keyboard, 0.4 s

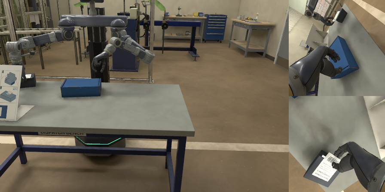R -838 514 1483, -26 71 66, 27 71 -65, 15, tips 16 30 125, 24 60 125, 6 61 125, -10 41 67, -21 39 60. L -317 466 1526, -2 94 -33, 98 9 19, 23, tips 15 -28 124, 24 -66 125, 6 -66 125, -10 -40 66, -21 -39 59. Base. Camera 601, 1 40 92, 100 -2 0

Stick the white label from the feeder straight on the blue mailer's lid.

R> r2 x15 thumb -1 6 0 index 0 -7 0 middle 0 -6 0
